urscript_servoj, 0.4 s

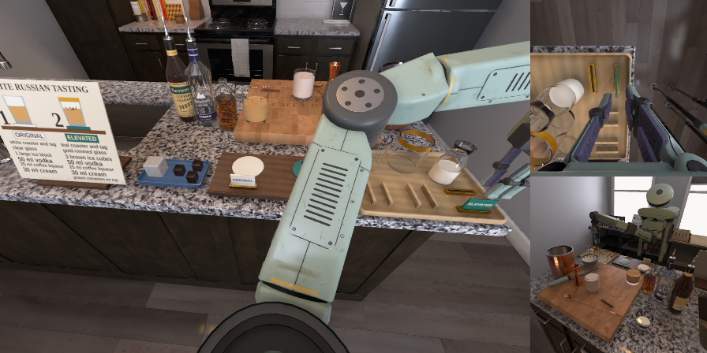R joints 11 115 86 74 67 101 2, 580 -448 101, -1 1 -100, -100 0 1, 22. Torso joints 609. Base. Head 5 45. Camera 237 7 428, 71 6 -71, 9 -100 0
servoj([0.1999, 2.0056, 1.4974, 1.2840, 1.1608, 1.7620, 0.0349])
rq_move(208)
set_torso([0.609])
set_base([0.000, 0.000, 0.0000])
set_head([0.0880, 0.7838])

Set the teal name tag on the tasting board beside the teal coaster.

servoj([0.2436, 1.9944, 1.5169, 1.2411, 1.1809, 1.7501, 0.0419])
set_base([0.000, 0.000, 0.0001])
